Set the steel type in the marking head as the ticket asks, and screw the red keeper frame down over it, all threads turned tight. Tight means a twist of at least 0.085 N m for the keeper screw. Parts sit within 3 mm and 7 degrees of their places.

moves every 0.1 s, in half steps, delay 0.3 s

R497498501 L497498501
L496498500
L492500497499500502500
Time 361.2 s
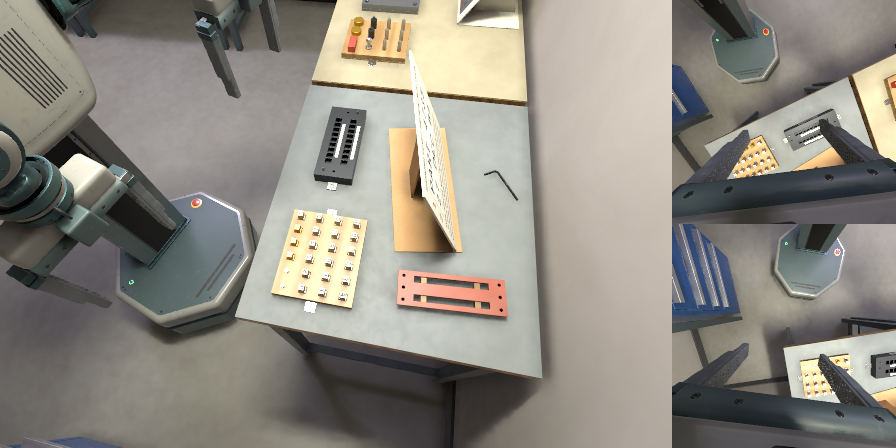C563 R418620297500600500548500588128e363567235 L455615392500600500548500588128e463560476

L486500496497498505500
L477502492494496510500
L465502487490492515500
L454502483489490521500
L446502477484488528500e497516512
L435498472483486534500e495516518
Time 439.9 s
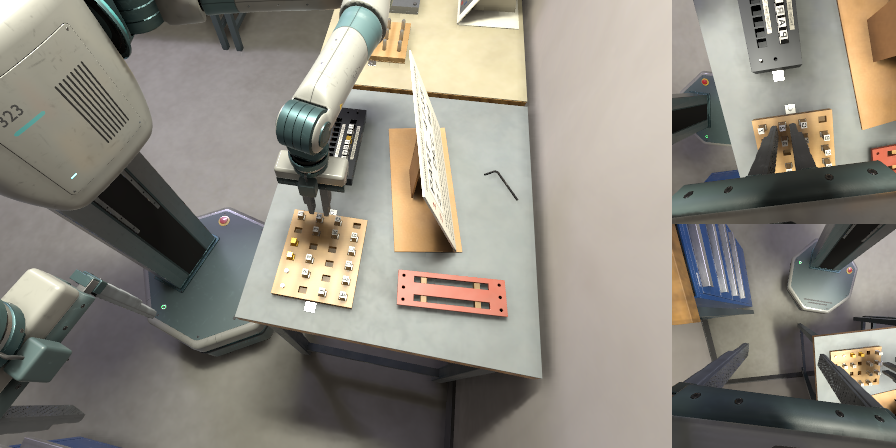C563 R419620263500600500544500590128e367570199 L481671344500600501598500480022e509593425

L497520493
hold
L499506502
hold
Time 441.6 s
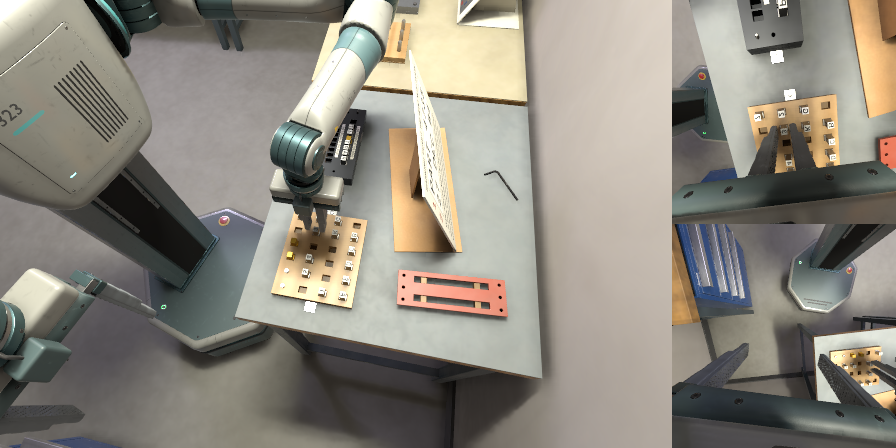C563 R419620263500600500544500590128e367570199 L479675338500600500598500480022e509596416

hold
hold
hold
L499500502498500499486
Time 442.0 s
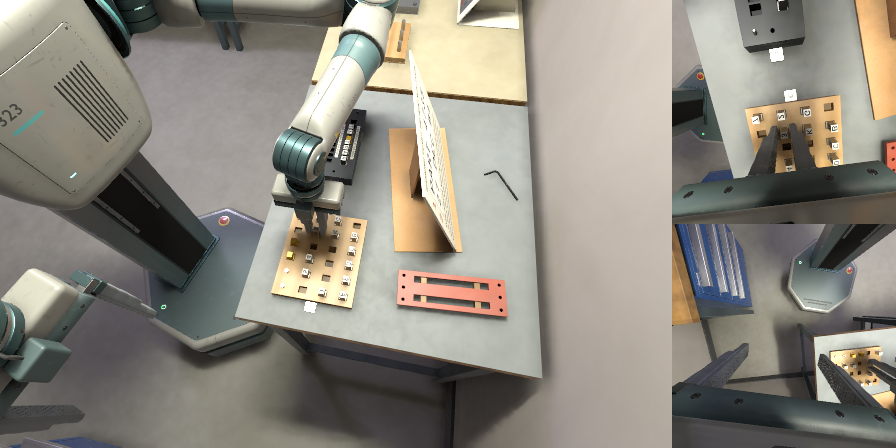C563 R419620263500600500544500590128e367570199 L479679338500600500598500480022e509599416

hold
hold
L499498502500500500500
L499496502
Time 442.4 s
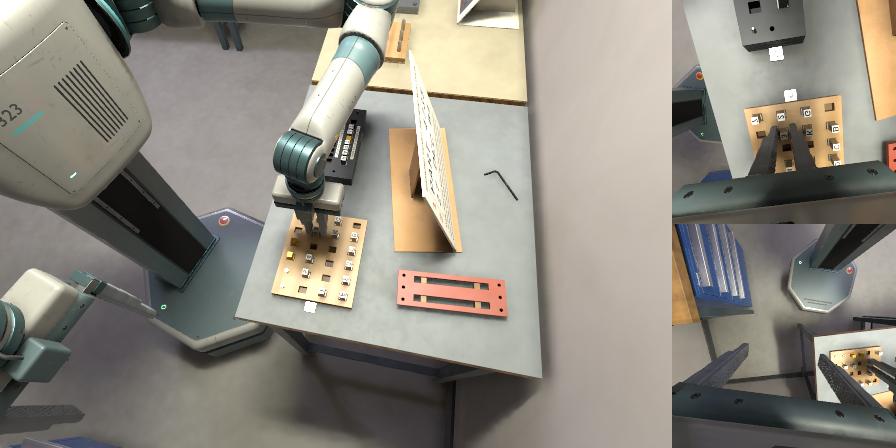C563 R419620263500600500544500590128e367570199 L479680338500600500598500480016e509599416

L499484502500500500496
L498466503
L498444506500500500504
L501430513
L509432534
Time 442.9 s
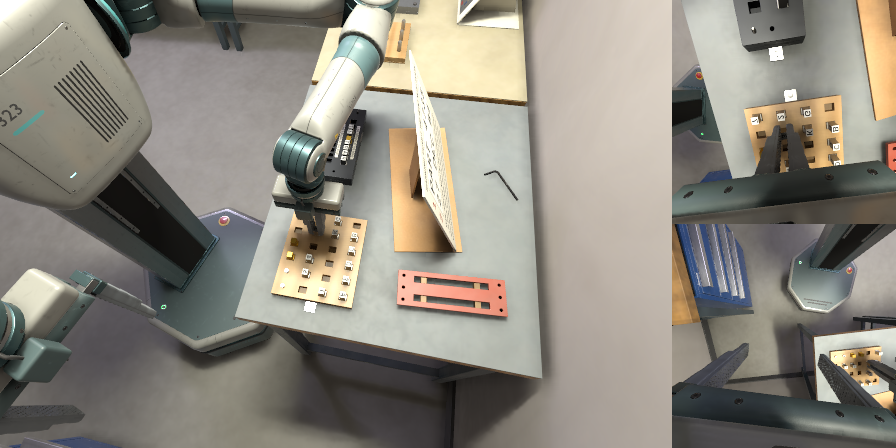C563 R419620263500600500544500590128e367570199 L479679338500600500598500480011e509599416

L514444559
L522462588
L529480611e480478625
L533490623
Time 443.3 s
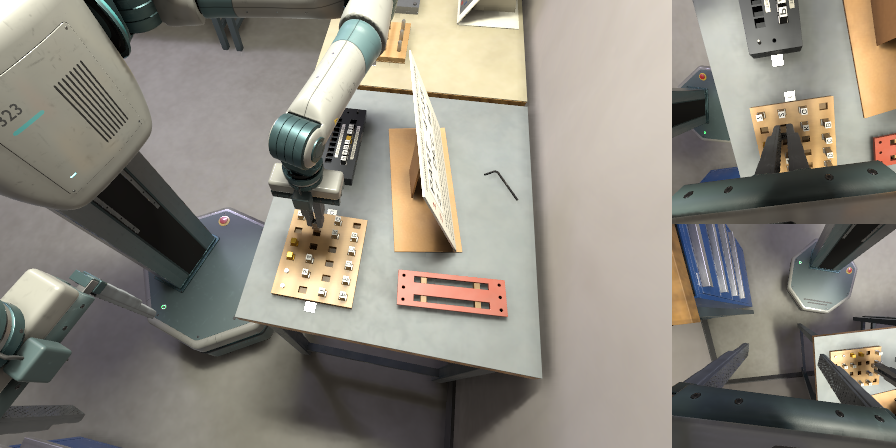C563 R419620263500600500544500590128e367570199 L479670339500600500598500480011e509594418

L534496629
L534498629
L533500630
L533500630
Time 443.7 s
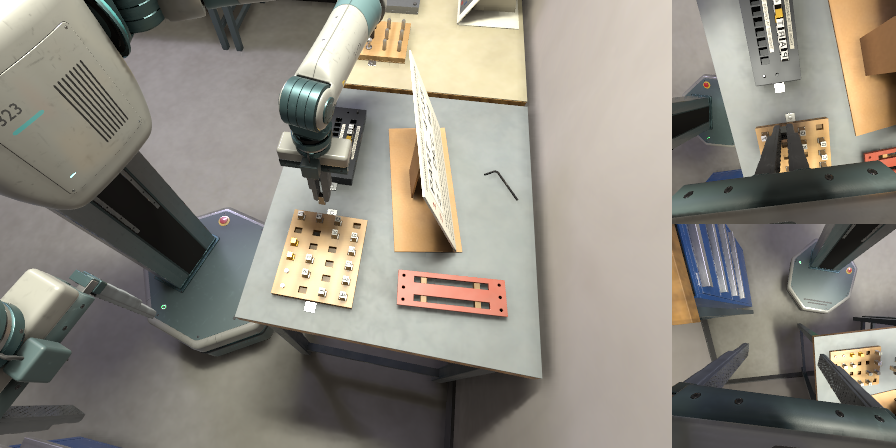C563 R419620263500600500544500590128e367570198 L484666354500600499598500480011e507590436

L533500630
L536498630
L536498630
L536498630
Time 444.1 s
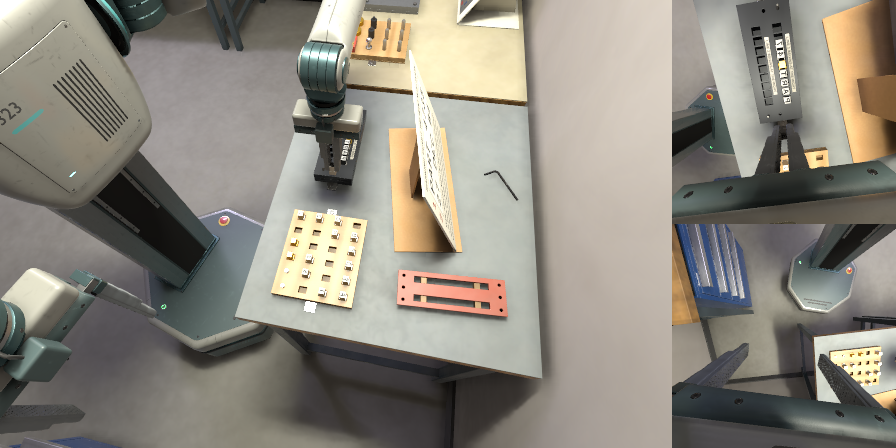C563 R419620263500600500544500590128e367570198 L489666374500600499598500480011e499589459

L533498626
L530498616
L526498600
L517502573
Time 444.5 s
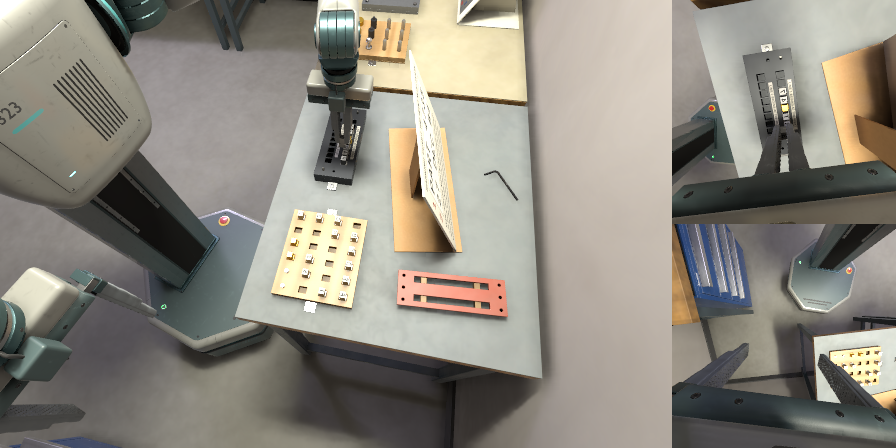C563 R419620263500600500544500590128e367570198 L495666394500600499598500480011e486588479

L510506547
L504518524
L501530510
L500532504
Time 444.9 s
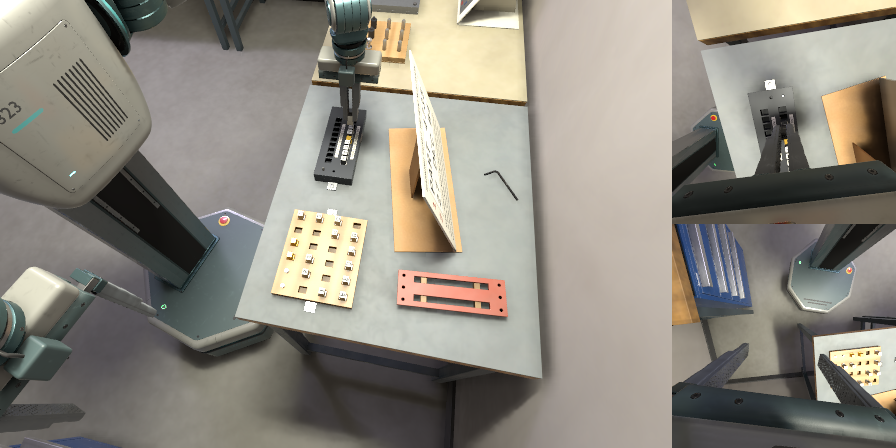C563 R419620263500600500544500590128e367570198 L500666411500600499598500480011e474587491

L499526502
L497516501
hold
hold
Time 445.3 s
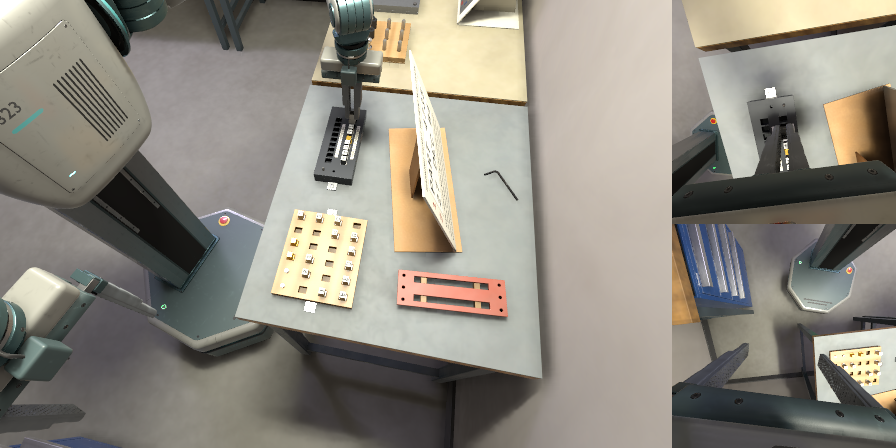C563 R420620263500600500544500590128e367570198 L501670414500600500598500480011e472588493

hold
hold
hold
hold
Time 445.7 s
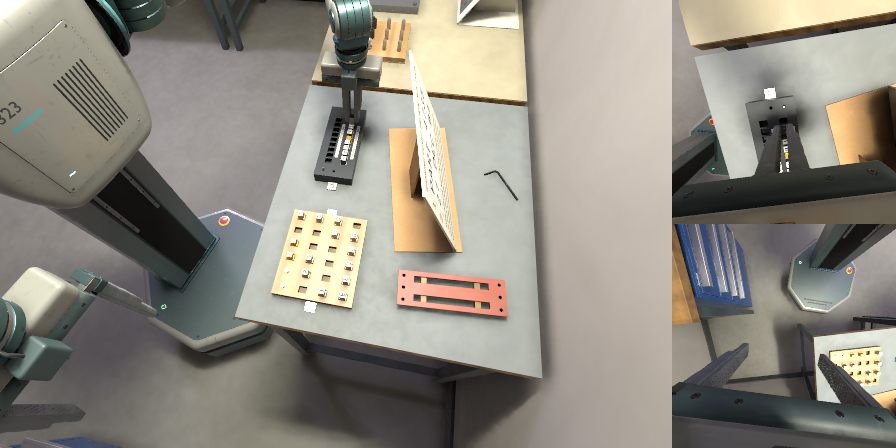C563 R420620263500600500544500590128e367570198 L501672414500600500598500480011e472588493

L498496496
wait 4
L497502501
L497508501
L497514501
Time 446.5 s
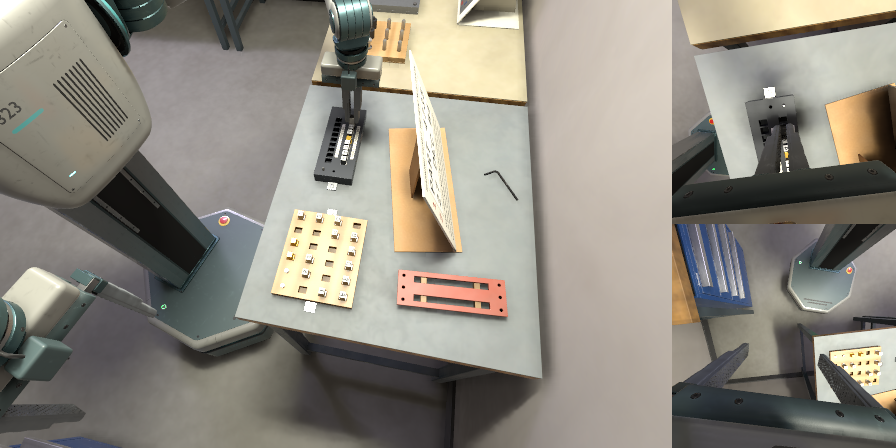C563 R420620263500600500544500590128e367570198 L501672414500600500598500480011e472588492

L497518501
L497518501
L497518501
L497512501
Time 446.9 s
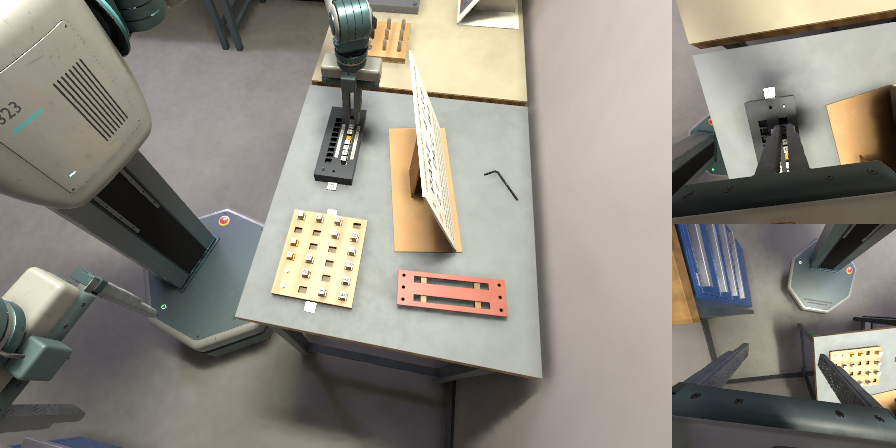C563 R419620263500600500544500590128e367570198 L501674414500600500598500480011e472589492

hold
L498502499
hold
hold
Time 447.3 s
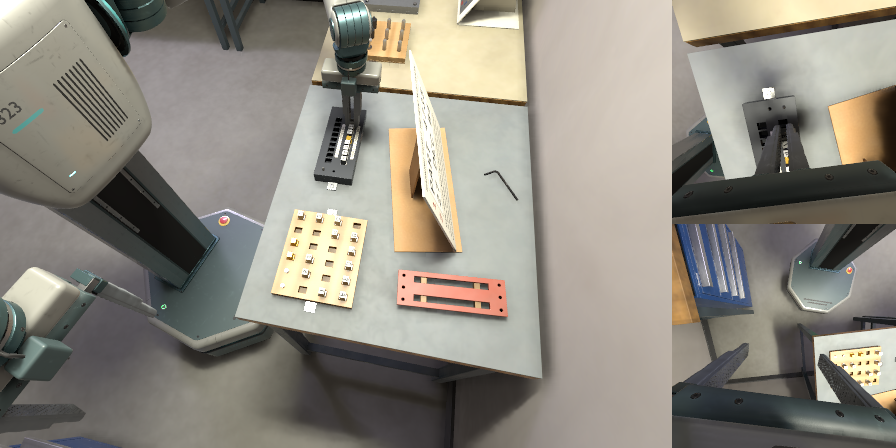C563 R420620263500600500544500590128e367570198 L501677414500600500598500480011e473590492

hold
L497498501500500500511
hold
hold
hold
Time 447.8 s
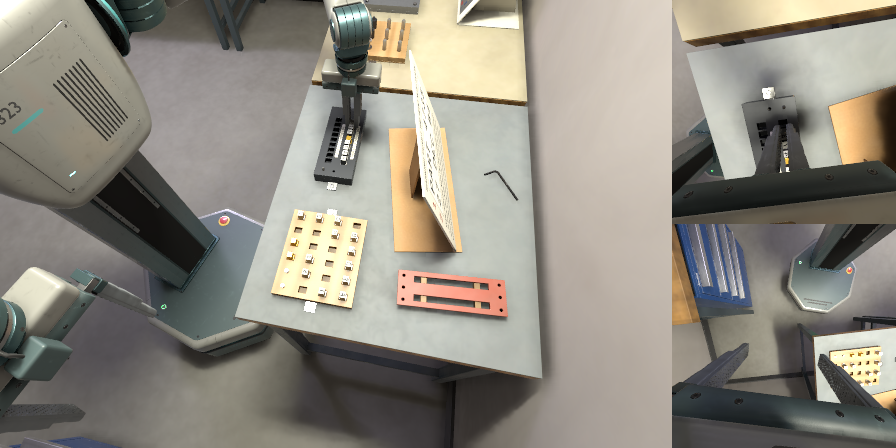C563 R419620263500600500544500590128e367570198 L501677414500600500598500480011e473590492

L498488499
L498472499
L497458493
L493454481e514486490
L485462453e535486470
L476476416
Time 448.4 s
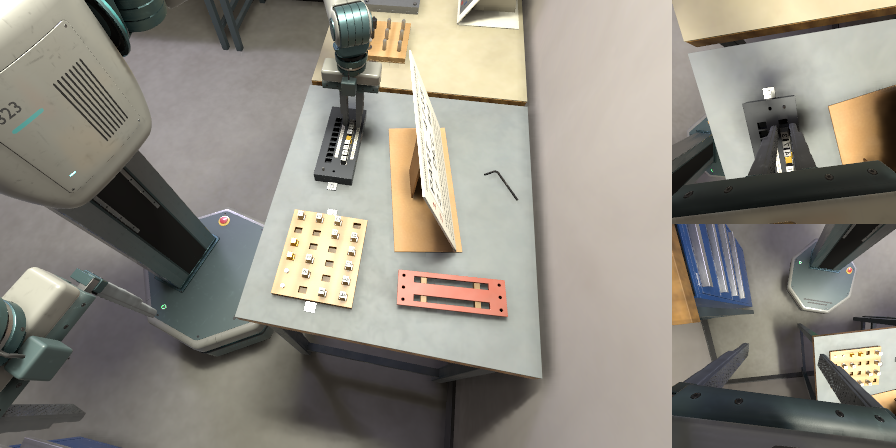C563 R420620263500600500544500590128e367570198 L501676414500600500598500480022e473589492

L469488385
L464496368
L462500359
L458500357
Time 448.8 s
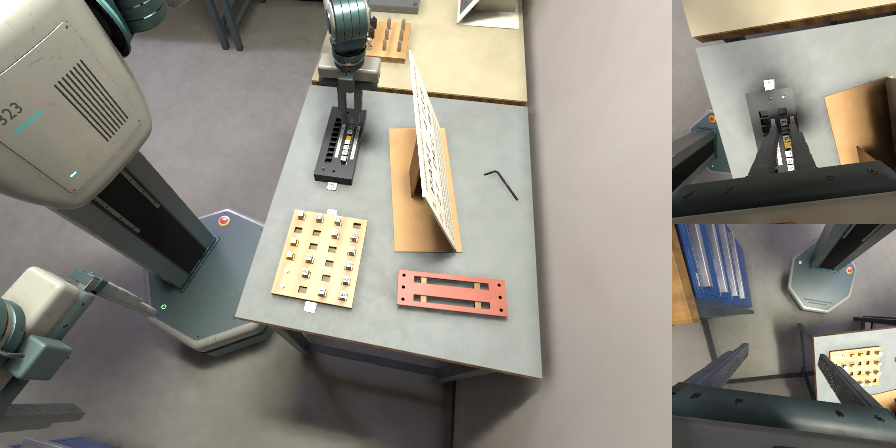C563 R419620263500600500544500590128e367570199 L499670408500600500598500480022e477588489

L458500357
L458500357e580512352
L460500358e571510348
L460500358e561510345
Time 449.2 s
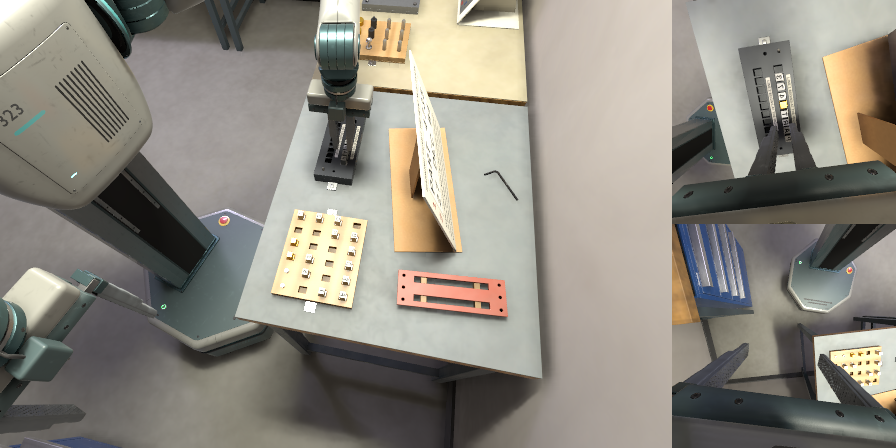C563 R420620263500600500544500590128e368570199 L494670387500600500598500480022e492589470

L460500358e551512343
L460500358e540514341
L460502358e530514341
L460502358e520514339
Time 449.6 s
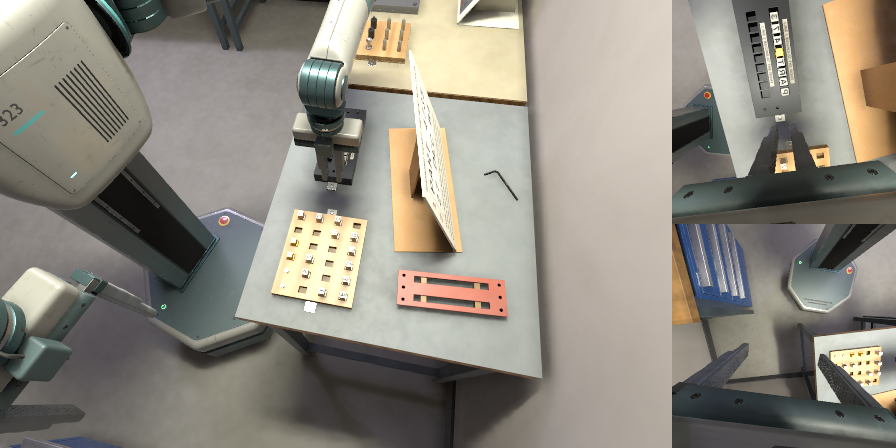C563 R419620263500600500544500590128e368570199 L488670364500600500598500480022e504591447

L458502357e511510341
L458500357
L462500366
L467500384
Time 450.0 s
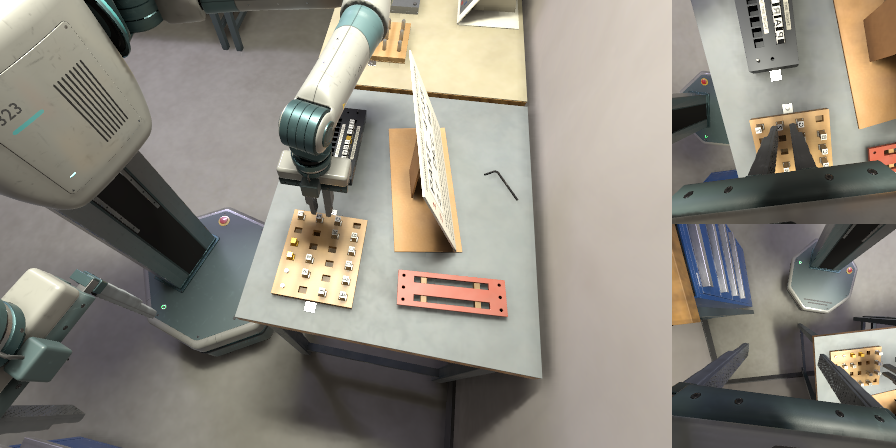C563 R419620263500600500544500590128e367570198 L482670342500600501598500480022e509593421

L474504410
L483510442
L490516467
L495522485
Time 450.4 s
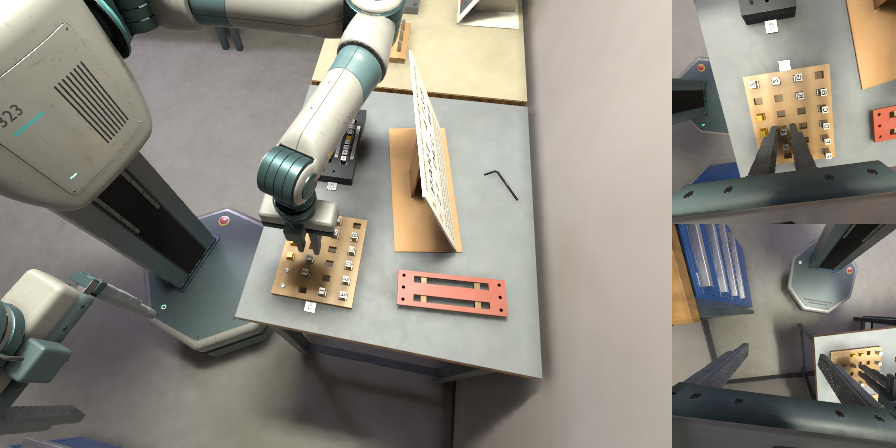C563 R419620262500600500544500590128e367570199 L476671321500600501598500480022e509594398

L499520494
L498514499
hold
hold
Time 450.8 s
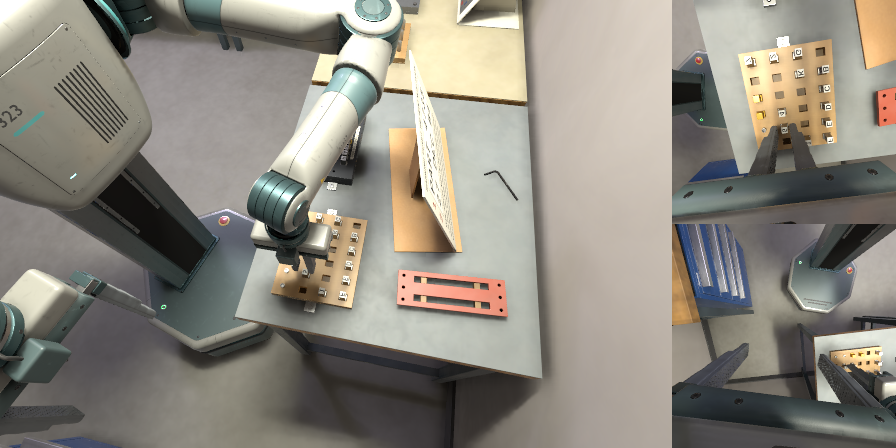C563 R419620263500600500544500590128e367570199 L474673313500600500598500480022e507596390

hold
hold
hold
hold
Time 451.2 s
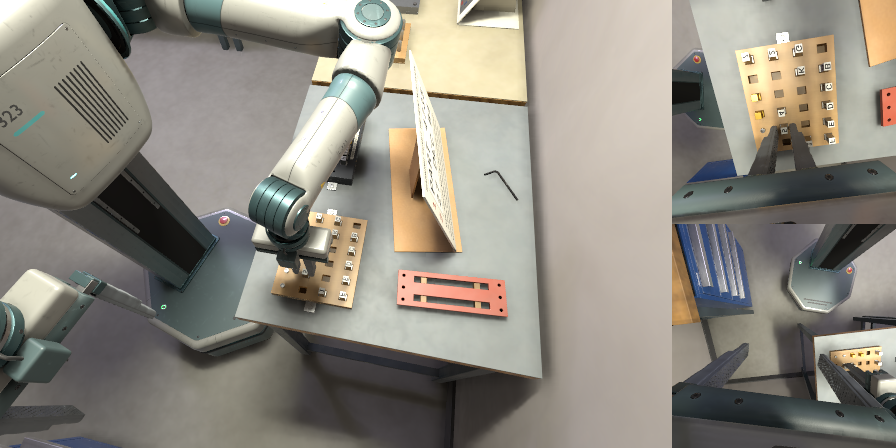C563 R419620263500600500544500590128e367570199 L474675312500600500598500480022e507598390

L501498506
hold
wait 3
L498514503
L498526503
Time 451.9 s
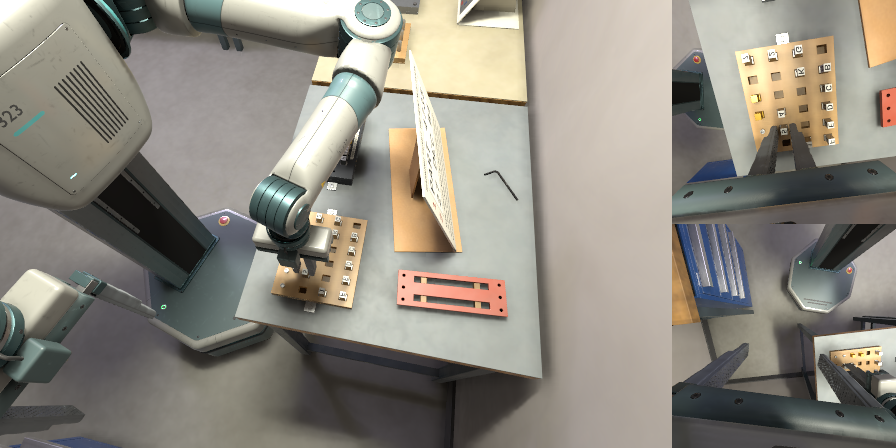C563 R419620263500600500544500590128e367570199 L474675313500600500598500480022e507598390

L498530503
L499522502
L499512502
hold
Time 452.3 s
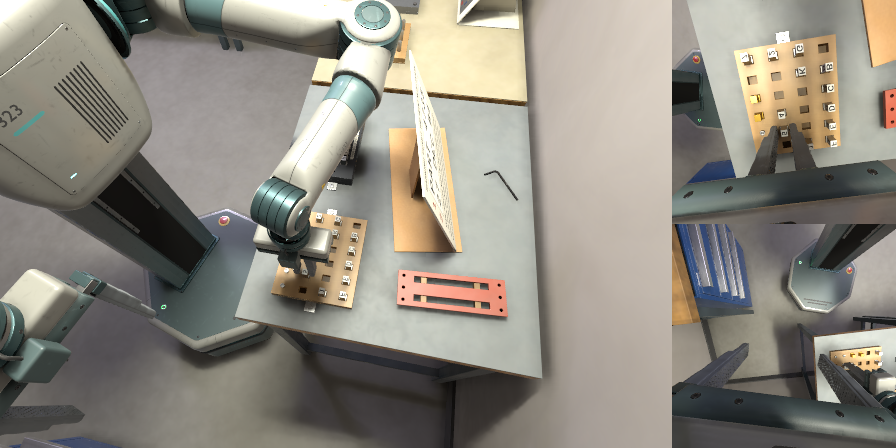C563 R419620263500600500544500590128e367570199 L474677313500600500598500480022e507599390

hold
L499500502500500500486
hold
hold
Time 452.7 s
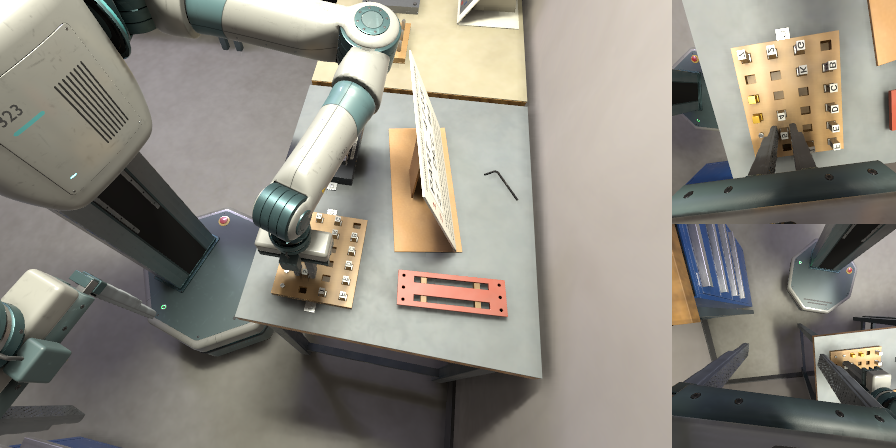C563 R419620263500600500544500590128e367570199 L474680313500600500598500480022e507601390

hold
L501496503
L501484503500500500496
L500466504
L500444507498500499504
L501430513e506452509
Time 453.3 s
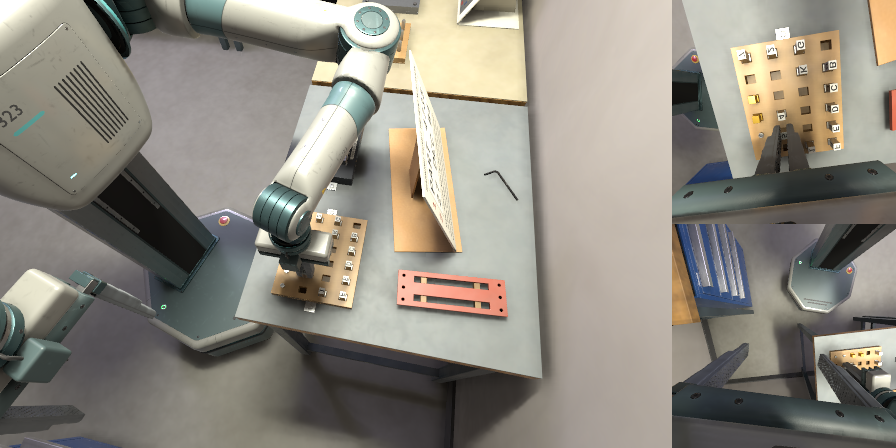C563 R419620263500600500544500590128e367570199 L474680313500600500598500480011e507601390

L507430533
L513442561
L522462595
L529480621
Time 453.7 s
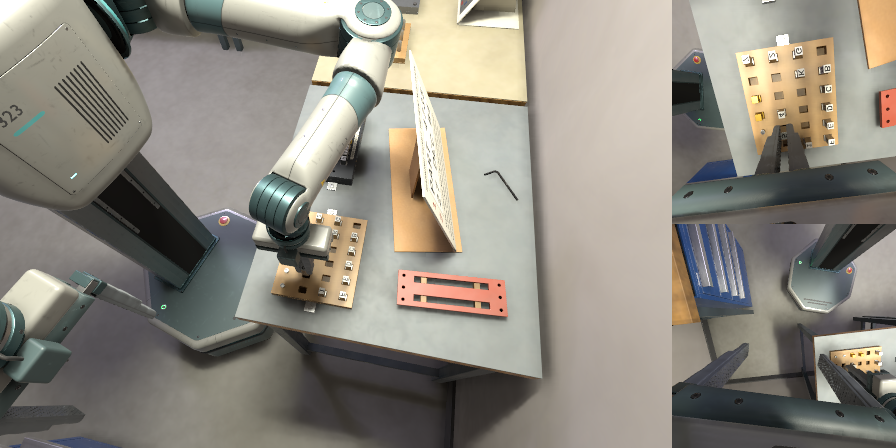C563 R419620262500600500544500590128e367570199 L474673313500600500598500480011e507597391

L534492636502500501500
L534496643
L533498645
L533498645e479490660
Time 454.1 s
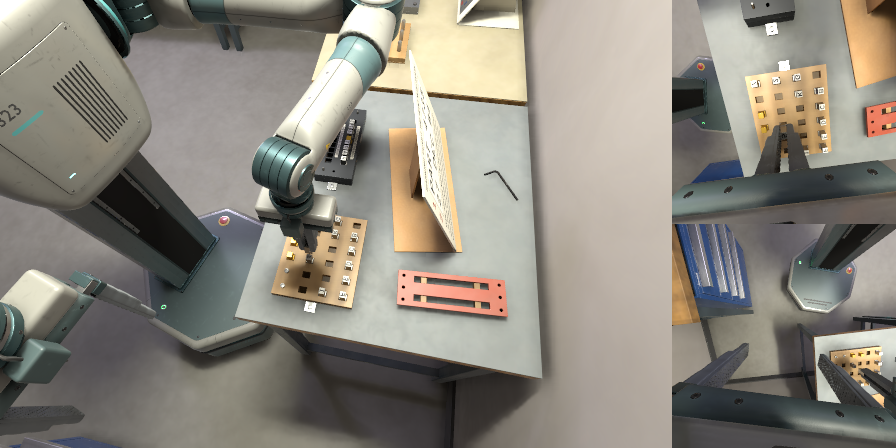C563 R419620262500600500544500590128e367570199 L477666325501600499598499480011e509591404

L535498646e468490658
L536498644e459488661
L535500646e448492656
L534500643e439492655
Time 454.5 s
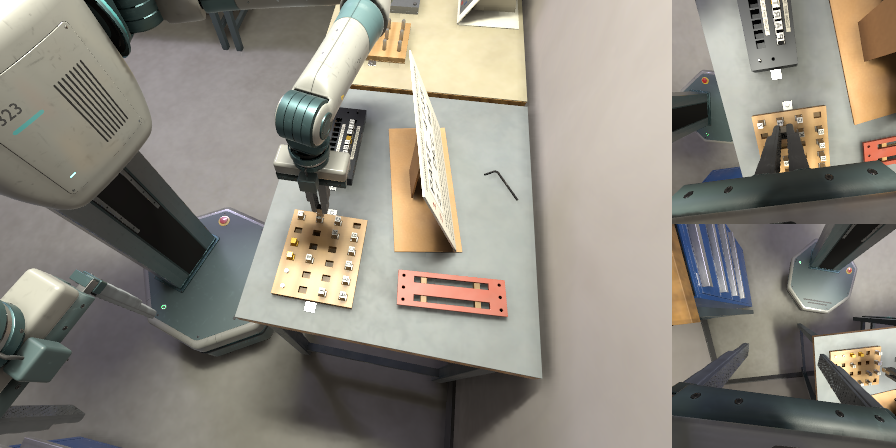C563 R419620263500600500544500590128e367570198 L483666347500600499598500480011e508591428

L533500645e428494649
L534498643e421490642
L534498643
L534498643
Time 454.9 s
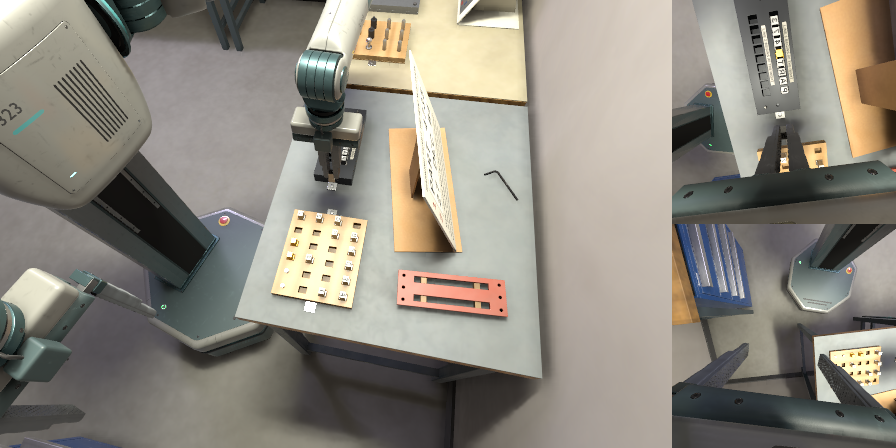C563 R419620263500600500544500590128e367570198 L489666369500600499598500480011e501589453

L534498643
L534498640
L531498626
L525500606
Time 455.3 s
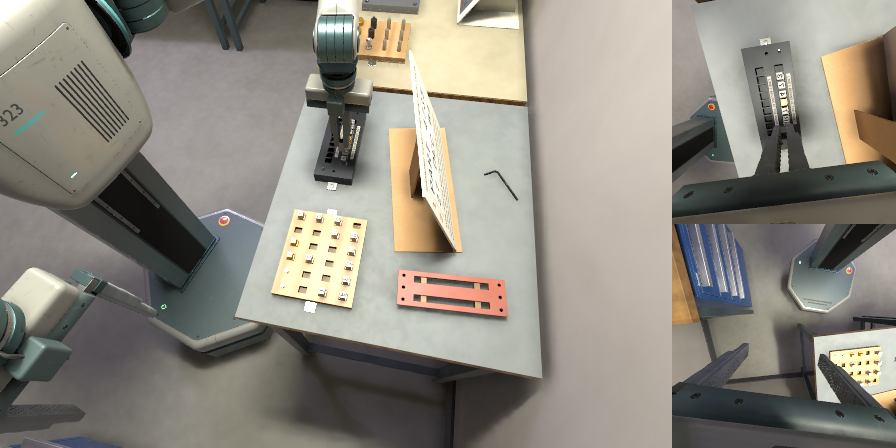C563 R419620263500600500544500590128e367570199 L495666392500600499598500480011e488588476

L518502576
L510506547
L505518525
L501530513
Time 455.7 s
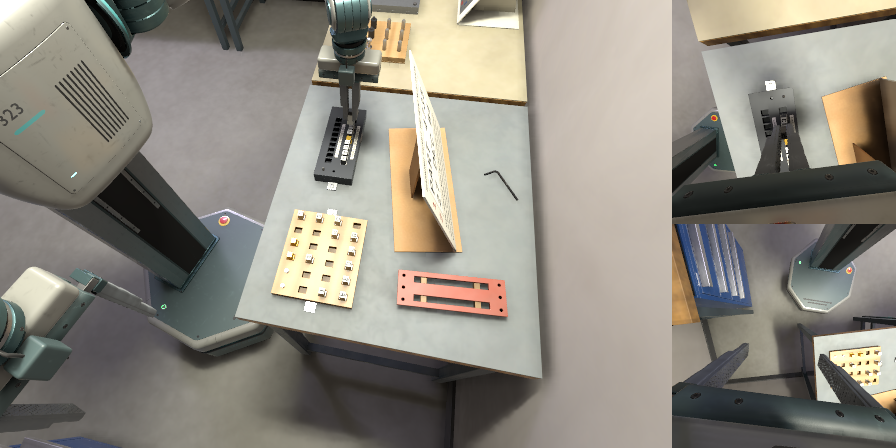C563 R419620263500600500544500590128e367570199 L500666412500600499598500480011e473587492

L500532504
L497526501
L498516499
hold
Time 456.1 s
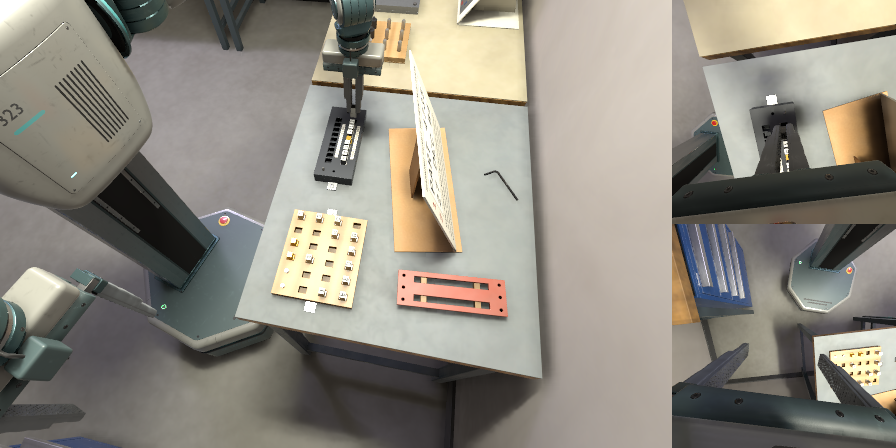C563 R420620263500600500544500590128e367570199 L502669418500600500598500480011e469587495

hold
hold
hold
hold
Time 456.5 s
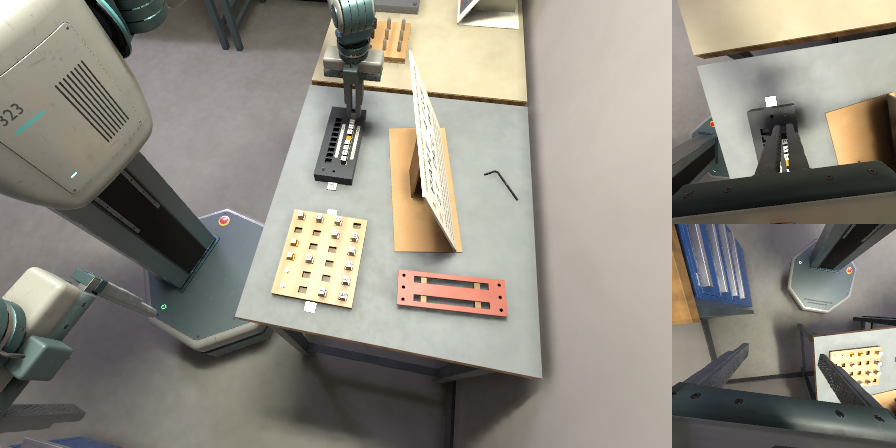C563 R420620263500600500544500590128e367570199 L502672418500600500598500480011e469588495

hold
L497498498
L495498497
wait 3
L498500499
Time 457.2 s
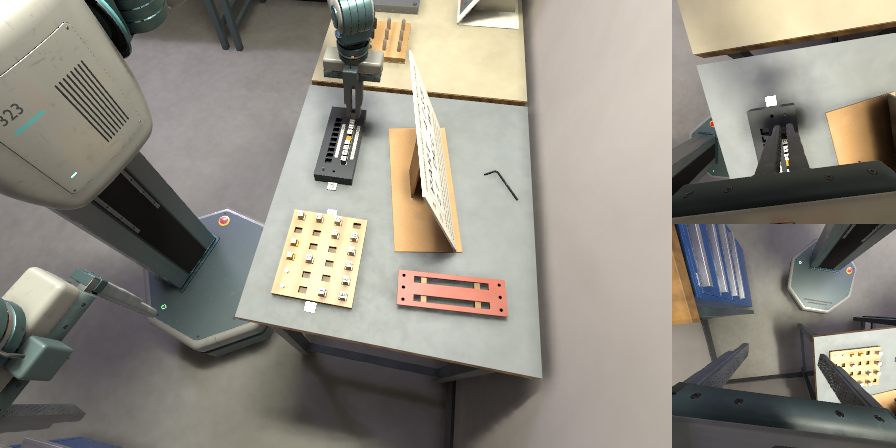C563 R420620263500600500544500590128e367570199 L502672418500600500598500480011e469588495

L498506499
L498512499
L497516501
L497518501
L497518501
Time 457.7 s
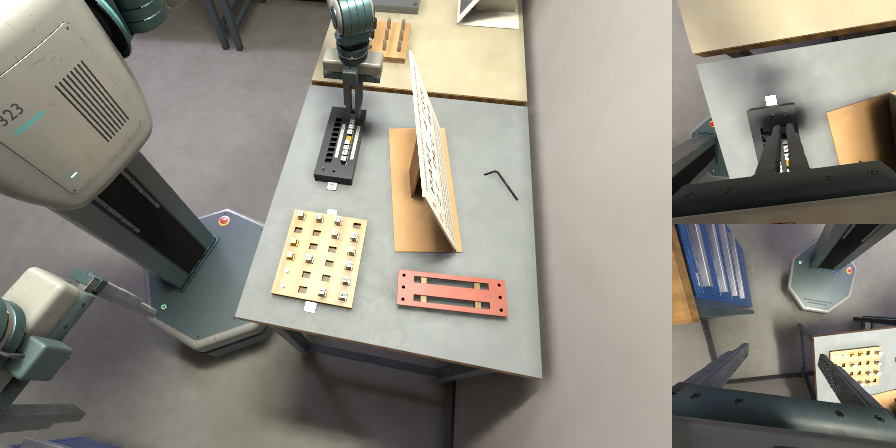C563 R420620263500600500544500590128e367570199 L502673418500600500598500480011e469588495

hold
L498506499
hold
hold
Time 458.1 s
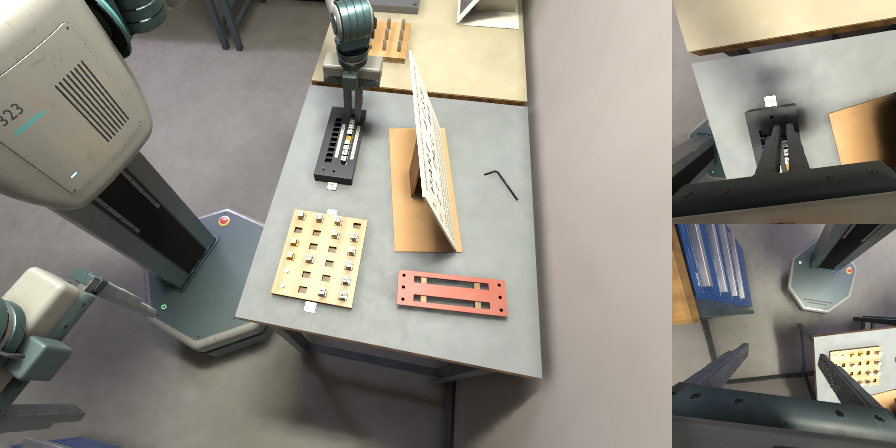C563 R420620263500600500544500590128e367570199 L502676418500600500598500480011e470589494

hold
L497498501500500500511
hold
hold
hold
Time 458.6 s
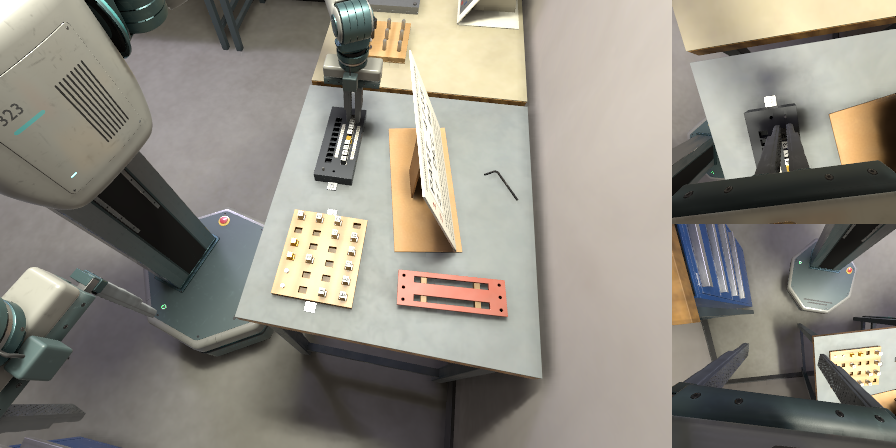C563 R419620263500600500544500590128e367570199 L502677418500600500598500480011e470589494

L498488499
L498472499
L497458493
L493454481
L486462455e531490477
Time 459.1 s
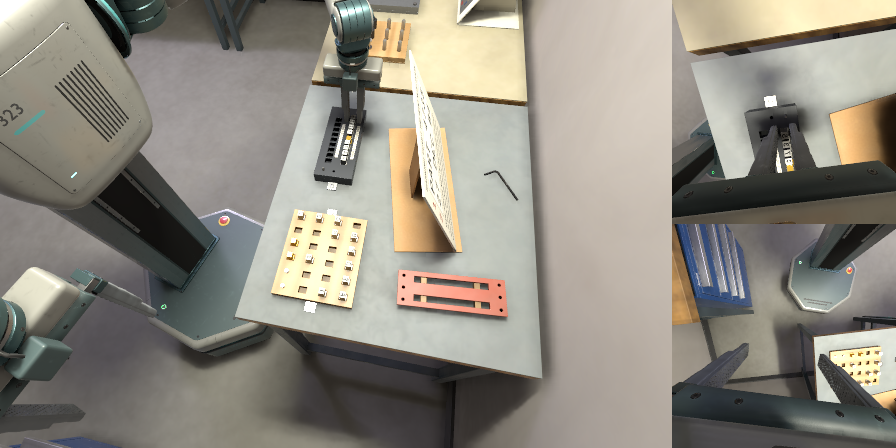C563 R420620263500600500544500590128e367570199 L502676418500600500598500480022e470589494

L476476423e558494450
L468490394e581502426
L463498379500500500500e591504409
L460500373
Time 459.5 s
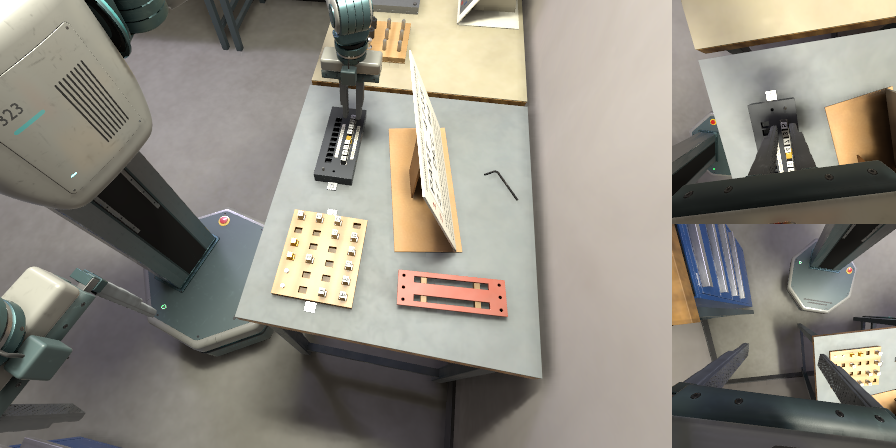C563 R419620263500600500544500590128e367570199 L500670414500600500598500480022e471588494

L460500373
L458502373
L460502373
L460502373
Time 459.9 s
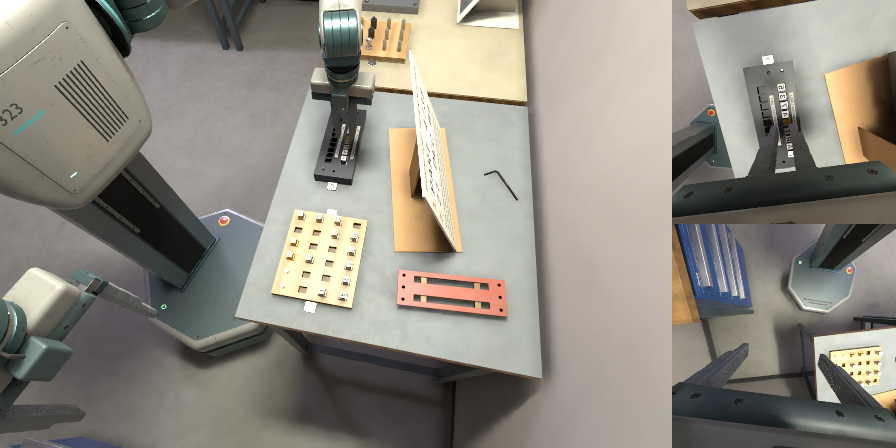C563 R420620263500600500544500590128e368570199 L495670396500600500598500480022e484588481

L461502371e569514362
L460502373e562510359
L460502373
L461500380
